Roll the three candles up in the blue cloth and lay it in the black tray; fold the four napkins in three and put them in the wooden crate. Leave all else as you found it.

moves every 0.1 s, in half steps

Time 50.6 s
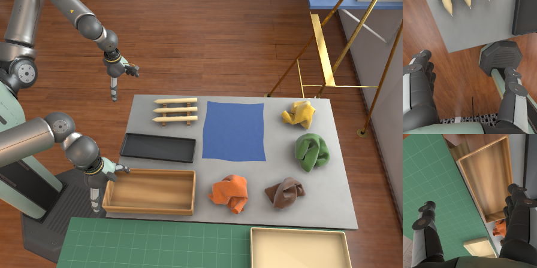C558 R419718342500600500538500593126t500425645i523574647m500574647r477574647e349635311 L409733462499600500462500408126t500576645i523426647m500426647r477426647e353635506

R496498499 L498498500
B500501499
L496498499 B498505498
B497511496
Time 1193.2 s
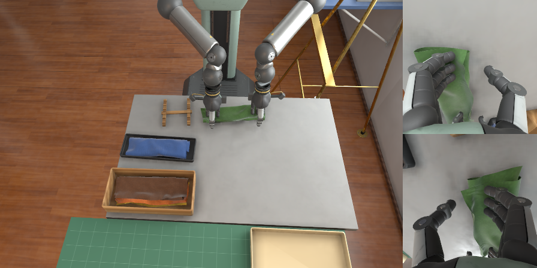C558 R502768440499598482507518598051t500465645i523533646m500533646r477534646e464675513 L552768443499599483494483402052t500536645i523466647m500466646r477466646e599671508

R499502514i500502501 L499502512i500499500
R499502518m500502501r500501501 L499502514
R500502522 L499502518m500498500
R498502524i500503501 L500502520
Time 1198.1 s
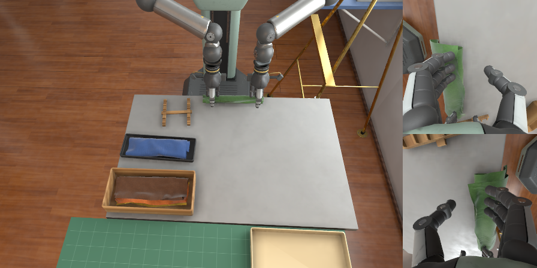C558 R503763466499598479506521597052t500465645i523535647m500534647r477535647e443667516 L552763464497598479494479402053t500536645i523465647m500466647r477465647e614667515

R502482526484500495500 L498484528484500505500
R503490536482500497500 L499488536482502503500
R501494540480500502500 L501492542480502502500
R499494542480500502500 L502494546478500502500
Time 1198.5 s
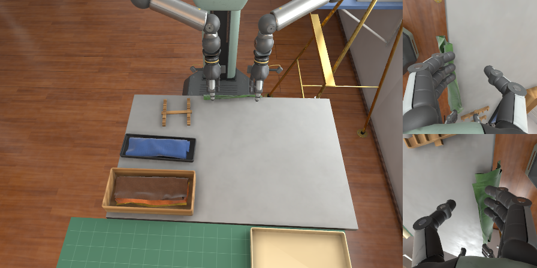C558 R504760472501593464506535593052t500465645i523535647m500534647r477534647e438665517 L552760471494594465494465407053t500536645i523465647m500466647r477466647e621667519

R502494544480500502500 L502494546480500502500
R501498542480500502500 L502498544480500500500
R501500538480500502500t500499500m500501500 L501500542480500500500e506500504
R501508532480500502500i500501500r500501500 L501508536480500502500t500501500i500499500m500499500r500499500e498506498
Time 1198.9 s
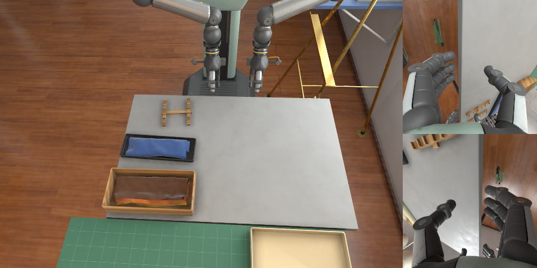C558 R505759481501587451506549587052t500464645i523535647m500534647r477534647e439664518 L553759480493587451494451413053t500536645i523465647m500466647r477466647e624667521

R500516526480500502500i500500499e536494495 L500516526480500502500
R500524520480500502500t500498500i500501500m500502500r500502500e542498493 L500524520482500499500t500502500i500498500m500498500r500498500
R499528516480500502500t500499500m500501500r500501500e552500492 L499528516482500499500t500501500i500499500m500499500r500499500
R499530510484500501500t500498500i500502500m500502500r500502500e548508492 L499528510482500501500t500502500i500498500m500498500r500498500
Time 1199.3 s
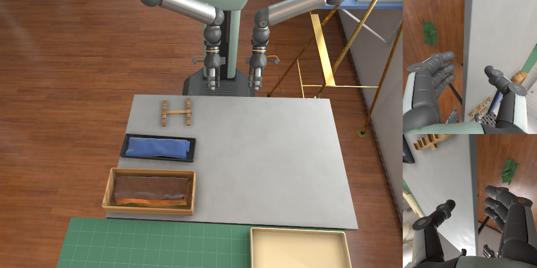C558 R505764485500579438505562578055t500463645i523535647m500535647r477536647e448663516 L553764484493579439495439421055t500537645i523464647m500464647r477464647e622671518

R498526504486500501500t500499500i500501500m500501500r500501500e538516493 L498528506486500501500t500501500i500499500m500499500r500499500
R498524502490500501500t500498500i500502500m500502500r500502500 L498526502490500501500t500502500i500498500m500498500r500498500
R498522498492500501500t500499500i500501500m500501500r500501500 L498522496492500501500t500501500i500499500m500499500r500499500
R498522494492500501500t500498500i500502500m500502500r500502500 L500520494492500499500t500502500i500498500m500498500r500498500
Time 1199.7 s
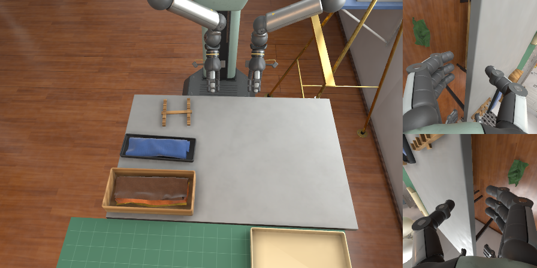C558 R505770485499573432505568573057t500462645i523537647m500537647r477537647e455667515 L553770484492574433496432427057t500538645i523463647m500463647r477463647e621677517

R500520494494500500500t500498500 L500518494494502498500
R500516496496500500500 L498514496496502500500i500499500
R498510498 L498510498496500500500
R498506500498500500500 L498506500
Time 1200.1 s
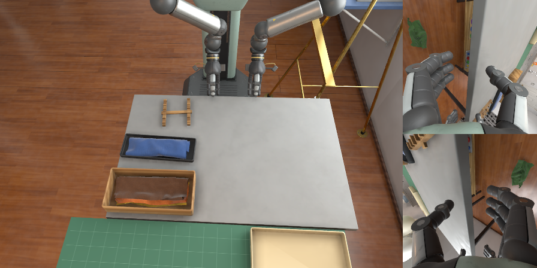C558 R505773483499571430504570571060t500461645i523538647m500538647r477538647e457670514 L553773482492571430495430429060t500539645i523462647m500462647r477462647e622681517

hold
hold
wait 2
R498498502
L496496502
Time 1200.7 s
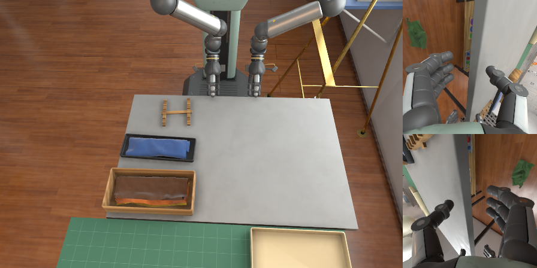C558 R505774483499571429504571570060t500461645i523538647m500538647r477538647e457671514 L553774482492571430495429429060t500539645i523462647m500462647r477462647e623682517

hold
L496498504
hold
hold
hold
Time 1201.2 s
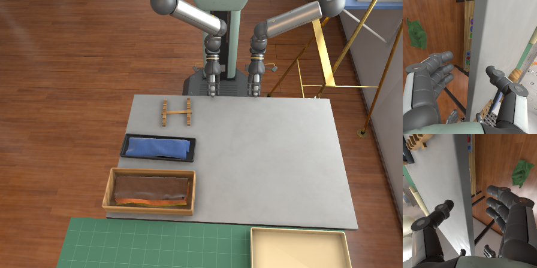C558 R505774483499571429504571571060t500461645i523538647m500538647r477538647e457671514 L553774483492571430495429429060t500539645i523462647m500462647r477462647e622682516

B498495500
B492483501
L494496502 B485469503
B480457504
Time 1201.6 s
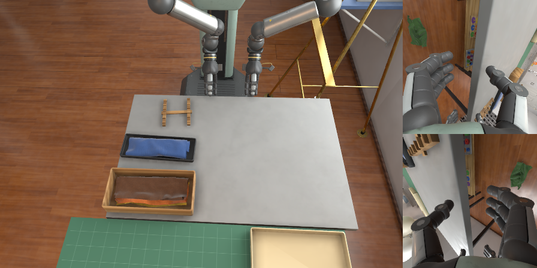C558 R500774486499571429504571571060t500461645i523538647m500538647r477538647e451671517 L548774486492571430496430429060t500539645i523462647m500462647r477462647e616682520

B477451504
B477452504
B480458503
B485468502
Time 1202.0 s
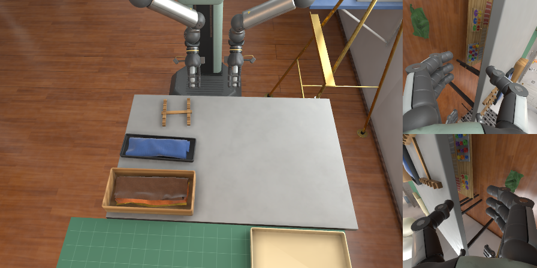C558 R480773498500570429504571570060t500461645i523538647m500538647r477538647e433671528 L528773498493571430496429429060t500539645i523462647m500462647r477462647e597682533

B491481502
hold
hold
hold
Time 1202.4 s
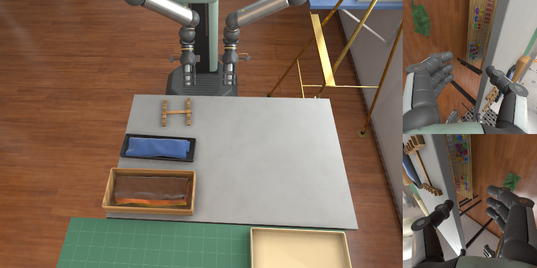C558 R476774500500571429503571571060t500461645i523538647m500538647r477538647e428671530 L524774500493571430497429429060t500539645i523462647m500462647r477462647e593682536

hold
hold
hold
hold
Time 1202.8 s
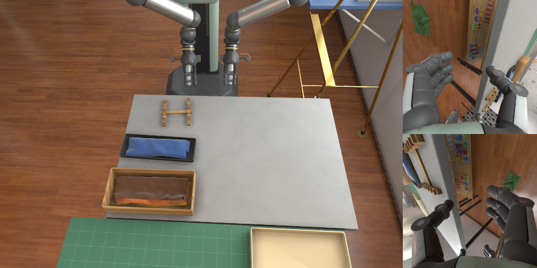C558 R476774500500571429503571571060t500461645i523538647m500538647r477538647e429671530 L524774500493571430497429429060t500539645i523462647m500462647r477462647e593682536

hold
hold
hold
hold
R498504502 L498502502
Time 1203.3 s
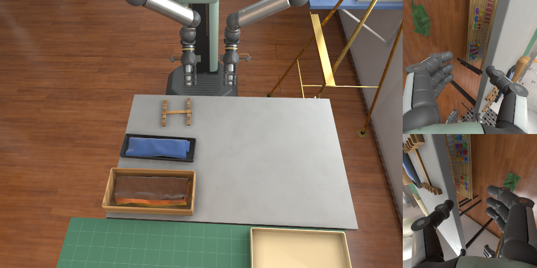C558 R476774500500571429503571571060t500461645i523538647m500538647r477538647e429671530 L524774500493571430497429429060t500539645i523462647m500462647r477462647e593682536

R498510502e498514500 L498510502e500514500
R500518502e496522500 L498518502e500522500
R500524502e496526500 L498522502e500526500
R498528502e498530500 L498526502e500530500
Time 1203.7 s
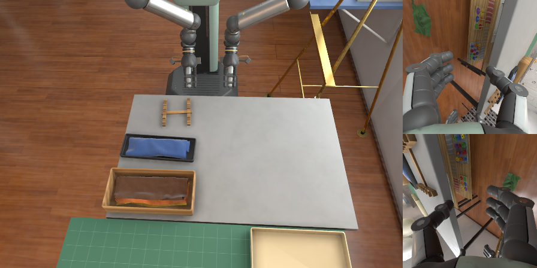C558 R476778500500571429503571571060t500461645i523538647m500538647r477538647e429675530 L524778500493571430497429429060t500539645i523462647m500462647r477462647e593686536

R498534502e498538500 L498536502e500538500
R498540502e496544500 L498540502e500542500
R498546502e498550498 L498546502e500548500
R498552502e500552498 L498550502e502552500
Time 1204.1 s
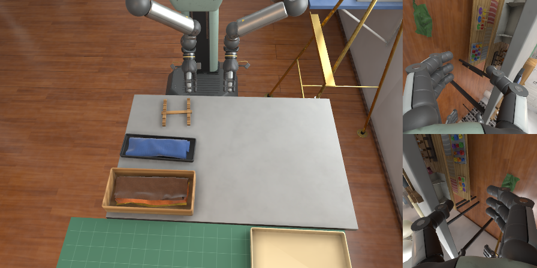C558 R476787500500571429503571571060t500461645i523538647m500538647r477538647e429684530 L524787500493571430497429429060t500539645i523462647m500462647r477462647e593695536

R500550502e500552498 L498550502e502552502
R500546502e498550498 L498546502e502548502
R498538502e496540500 L498536502e500540500
R498540502e498542500 L498538502e500542500
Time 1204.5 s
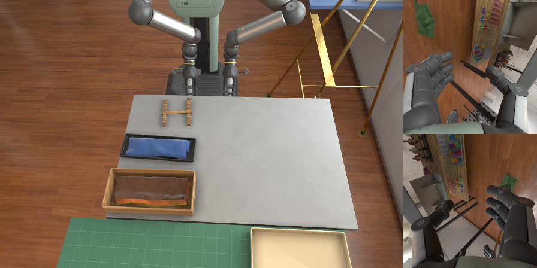C558 R476798500500571429503571571060t500461645i523538647m500538647r477538647e429694530 L525798500493571430497429429060t500539645i523462647m500462647r477462647e593705536

R498542502e498544500 L498540502e500544500
R500544502e498548500 L498546502e502546500
R500540502e498544498 L498542502e500544500
R498538502e498540500 L498536502e500540500
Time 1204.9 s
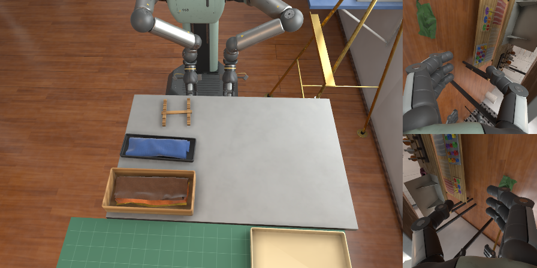C558 R476807500500571429503571571060t500461645i523538647m500538647r477538647e429704530 L524807500493571430497429429060t500539645i523462647m500462647r477462647e593715536

R498536502e496540500 L498534502e500538500
R498536502e496540500 L498536502e500540500
R498540502e498542500 L498540500e500542500
R500542502e498544500 L498540502e500542500
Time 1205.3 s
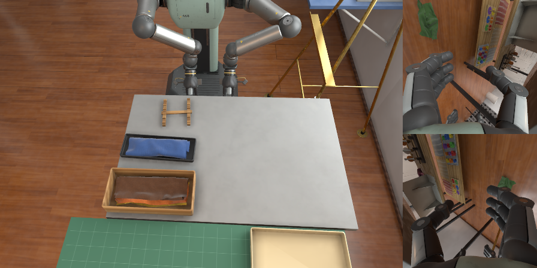C558 R476816500500571429503571571060t500461645i523538647m500538647r477538647e429713530 L524816500493571430497429429060t500539645i523462647m500462647r477462647e593724536

R500538502e498542500 L498538502e500540500
R498538502e498540500 L498536502e500540500
R498540502e498544500 L498540502e500544500
R500540502e498544500 L498540502e500544500
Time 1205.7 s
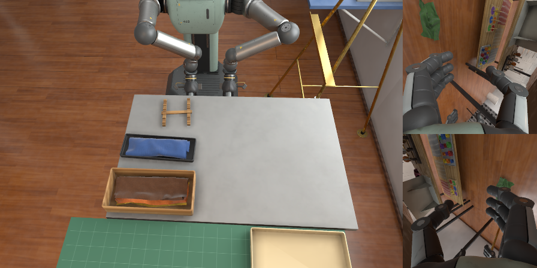C558 R476825500500571429503571571060t500461645i523538647m500538647r477538647e429722530 L524825501493571430497429429060t500539645i523462647m500462647r477462647e593733536

R500542502e498546500 L498542500e500544500
R500540502e498544500 L498540500e500542500
R498542500e498544500 L498540502e500544500
R498540500e496542500 L498538502e500542500
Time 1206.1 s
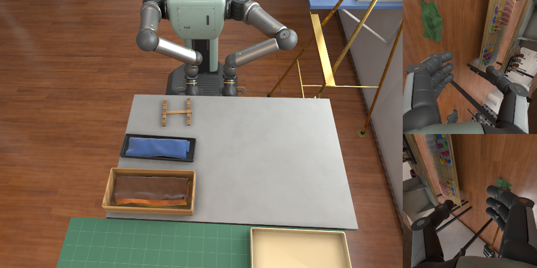C558 R476833500500571429503571571060t500461645i523538647m500538647r477538647e429731530 L524833500493571430497429429060t500539645i523462647m500462647r477462647e593742536

R498542502e498544500 L500542502e502542500
R500538502e498542500 L500538502e500540500
R500544502e498546500 L498542502e500546500
R498544502e498546500 L498542502e500546500
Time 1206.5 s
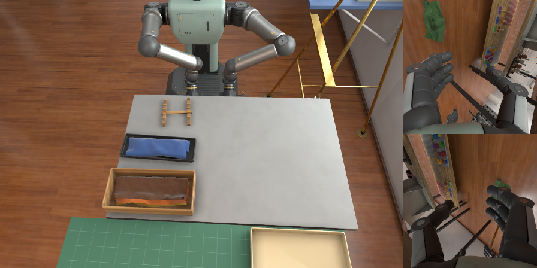C558 R476844500500571429503571571060t500461645i523538647m500538647r477538647e429740530 L524844501493571430497429429060t500539645i523462647m500462647r477462647e593751536

R498542502e498546500 L498542500e500544500
R500538502e498542500 L498538500e500542500
R500540500e498544500 L498540502e500544500
R500542500e498544500 L500542502e500544500
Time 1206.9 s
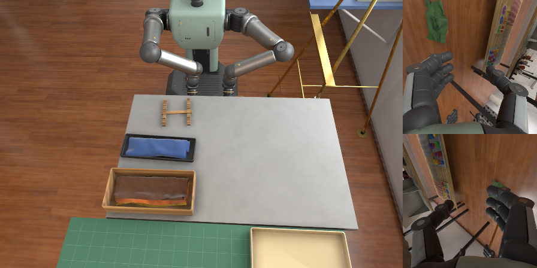C558 R476853500500571429503571571060t500461645i523538647m500538647r477538647e429750530 L524853500493571430497429429060t500539645i523462647m500462647r477462647e593761536

R498544502e498546500 L500544502e500546500
R498544502e498546500 L498542502e500546500
R500544502e498546500 L498542502e500546500
R500542502e498546500 L498542500e500544500
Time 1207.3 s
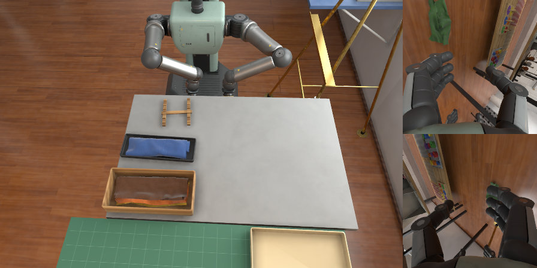C558 R476863500500571429503571571060t500461645i523538647m500538647r477538647e429759530 L524863501493571430497429429060t500539645i523462647m500462647r477462647e593770536

R500540502e498546500 L500542500e500544500
R498536500e496540500 L500536502e500540500
R498530500e496534502 L498528502e498534500
R500522502e496528500 L498522502e498528500
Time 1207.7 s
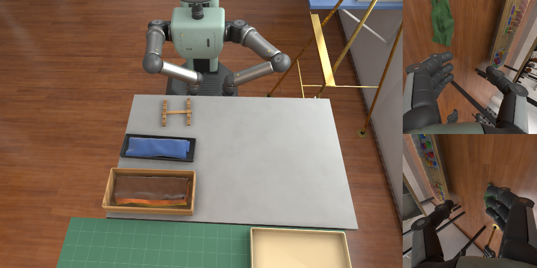C558 R476871500500571429503571571060t500461645i523538647m500538647r477538647e429768530 L524871500493571430497429429060t500539645i523462647m500462647r477462647e593779536

R500516502e498520500 L498516502e500520500
R500510500e498514500 L498510502e500512500
hold
hold
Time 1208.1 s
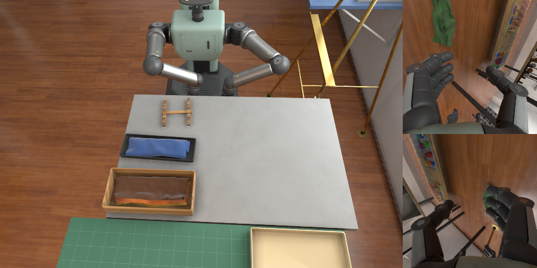C558 R476874500500571429503571571060t500461645i523538647m500538647r477538647e428771530 L524874501493571430497429429060t500539645i523462647m500462647r477462647e593782536

R498500502
hold
hold
L500500500
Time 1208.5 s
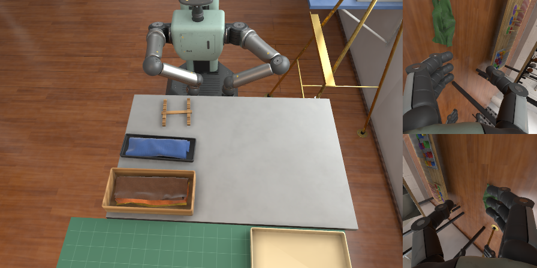C558 R476874500500571429503571571060t500461645i523538647m500538647r477538647e428771530 L524874501493571430497429429060t500539645i523462647m500462647r477462647e593782536

R500506502e500508500 L500506500e502508502
R500518502e500520500 L500516502e500520500
R500530500e498534500 L498530502e500532500
R500540500e498542498 L498540500e502542500
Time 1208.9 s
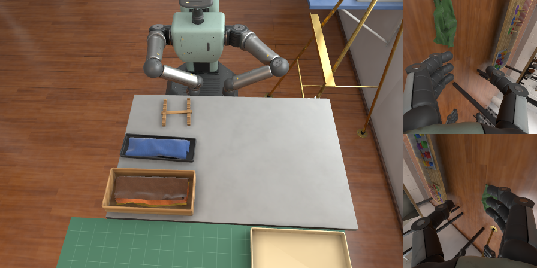C558 R476879500500571429503571571060t500461645i523538647m500538647r477538647e428775530 L524879501493571430497429429060t500539645i523462647m500462647r477462647e593786536

R498546500e500546498 L500546500e502546502
R498546502e500546500 L500544502e502546500
R500542502e500546500 L498542502e500544500
R500542502e500544500 L498540500e500544500
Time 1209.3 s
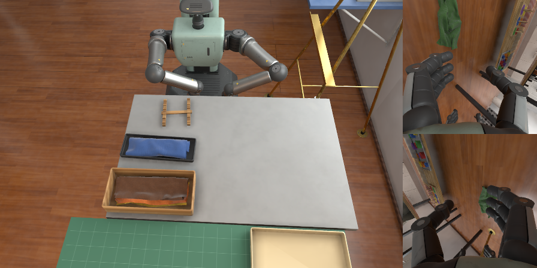C558 R476889500500571429503571571060t500461645i523538647m500538647r477538647e429785530 L524889501493571430497429429060t500539645i523462647m500462647r477462647e593795536

R500540500e498542500 L500540500e500542500
R500542500e498546500 L500542500e502546500
R500544500e498548500 L498542502e500548500
R500544502e498548500 L498542500e500546500
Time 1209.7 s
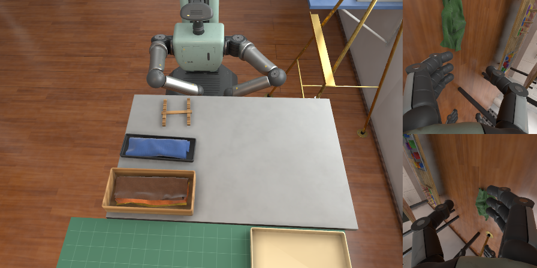C558 R476899500500571429503571571060t500461645i523538647m500538647r477538647e429794530 L524899501493571430497429429060t500539645i523462647m500462647r477462647e593805536

R498542502e498546500 L498542500e500544500
R498538500e498542500 L500538502e500542500
R500540500e498542500 L500540502e500542500
R500538502e498542500 L500538500e500542500
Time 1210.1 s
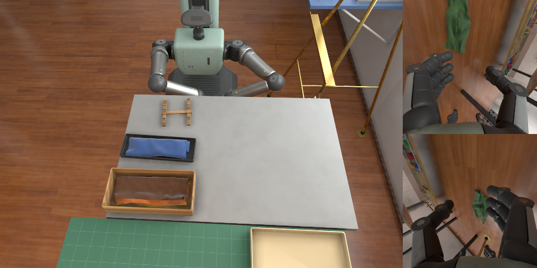C558 R476908500500571429503571571060t500461645i523538647m500538647r477538647e429804530 L524908501493571430497429429060t500539645i523462647m500462647r477462647e593815536

R500530502e496534502 L498528500e498534498
R500516500e500518502 L498514502
Re498508500
hold
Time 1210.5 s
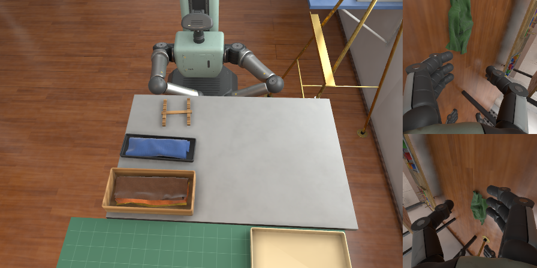C558 R476911500500571429503571571060t500461645i523538647m500538647r477538647e428808530 L524911501493571430497429429060t500539645i523462647m500462647r477462647e593819536

L500500500
hold
hold
R496504498502498496500 L496504494502500498500m500501500r500501500
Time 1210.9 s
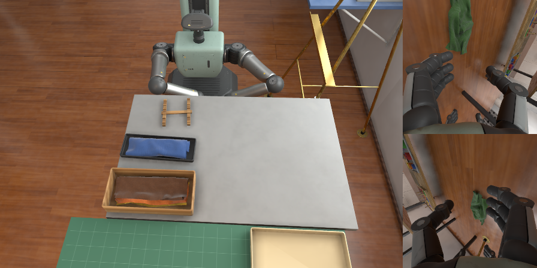C558 R476911500501571429503571571060t500461645i523538647m500538647r477538647e428808530 L524911500493571430497430429060t500539645i523462647m500462647r477462647e593819536

R494510496506496494500m500499500 L489510485506498496500t500498500i500502500m500502500r500502500
R490516493509494489500t500501500i500499500r500499500 L484516475508496496500t500497500i500501500m500501500r500501500
R489520491511492485500t500502500i500498500m500498500r500498500 L482522467512496493500t500493499i500504500m500503500r500503500
R487522489513490481500t500503500 L479526459513496491500t500498500i500503500
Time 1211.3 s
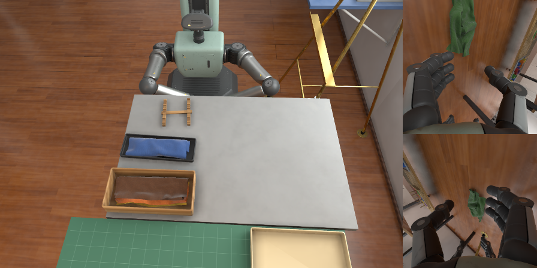C558 R474915498510575435506565576058t500461645i523537647m500537647r477537647e415810531 L521916494498576435495435424054t500536645i523464647m500464647r477464647e587820532

R485524487515488479500t500507499i500496499m500496499r500496499e387526521 L475528455513496491500t500498500i500502500m500502500r500502500
R485524487515488479500t500502500i500498500m500498500r500498500e384542529 L475530455515496491500t500493499i500504499m500505499r500505499
R485526485515488479500t500504500i500497500m500497500r500497500e390556535 L475530453515496491500t500497500i500503500m500503500r500503500
R487528485515488479500t500500501i500499500m500499500r500499500e408558536 L475532455515496491500t500496500i500505500m500505500r500505500
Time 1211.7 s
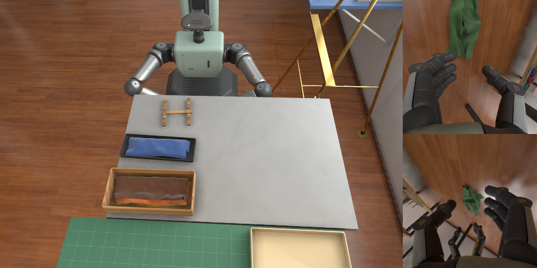C558 R471921495526579445508555583051t500465645i523534646m500534647r477534646e392818536 L516923484506583444494445417046t500532644i523468646m500468646r477468646e576822527

R487528483513488479500t500503500i500499500m500499500r500499500e424556533 L475534457513496491500t500498500i500501500m500501500r500501500
R491532483513490481500t500507499i500496500m500496500r500496500e450548527 L477536457513496491500t500492499i500504500m500504500r500504500
R497536480513490481500t500502500i500497500m500497500r500497500 L477540459514496493500t500498500i500502500m500502500r500502500e441522486
R503540478513490481500t500503500i500498500r500498500 L476544461514496493500t500497500i500505500m500504500r500504500
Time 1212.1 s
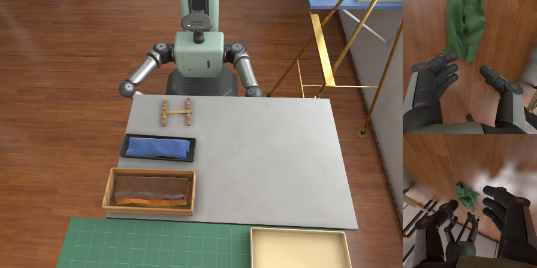C558 R470929491541579455509545589045t500469644i523532646m500531647r477532646e381827542 L511932475513588454493455411039t500528644i523471646m500471646r477471646e563827523

R503542476511490483500t500506500i500497500m500496500r500497500 L476546463512496493500t500497501i500505500m500504500r500504500
R507548476511490483500t500499500i500501500m500499500r500500501 L476552467512496493500i500505500m500504500r500504500
R509546475511490483500t500503500i500498500m500498500r500498500 L478550465512496493500t500496500i500505500m500504500r500504500
R509544475511492485500t500498500i500498500r500498500 L478546467510498493500m500504500r500504500
